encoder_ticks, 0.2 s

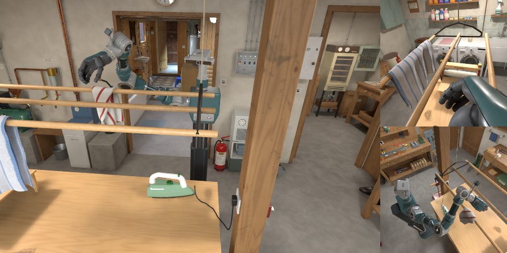R joints 137 56 -91 73 -124 103 -79, 563 -469 721, 66 1 -75, 1 -100 0, 38, tips 15 20 124, 21 73 126, 4 73 125, -12 74 122, -28 76 109. Torso joints 842. Camera 1446 16 939, -90 -6 -42, -8 100 2
3611,2681,1007,2875,637,3224,1146,38,15,20,124,21,73,126,4,73,125,-12,74,122,-28,76,109,842

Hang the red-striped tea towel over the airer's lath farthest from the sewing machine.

3657,2718,1034,2934,626,3230,1171,38,15,20,124,21,74,125,4,73,125,-12,74,122,-28,76,109,842
